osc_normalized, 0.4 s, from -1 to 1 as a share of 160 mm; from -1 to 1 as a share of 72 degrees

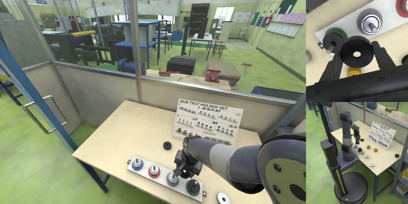R 302 129 136, 0 -1 -100, 16 99 -1, 57. Base. Camera 21 186 753, 74 29 -61, 37 -93 0

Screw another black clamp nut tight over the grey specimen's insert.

[-0.094, 0.231, -0.101, 0.000, -0.004, 0.379, 0.15, 0.000, 0.000, 0.000]
